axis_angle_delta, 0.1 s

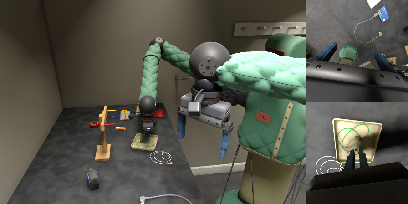R 512 -507 48, -10 -11 -99, -64 -75 15, 13. L 781 -54 368, 0 0 -100, 0 -100 0, 110. Camera 1196 155 684, -68 -61 -41, -67 74 0

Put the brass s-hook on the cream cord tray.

right position: 0.1 0.0 -1.3; rotation: -0.11 -0.98 0.17 0.2; gripper: 0.8
left position: 0.0 0.0 0.1; rotation: 0.70 -0.16 -0.70 0.1
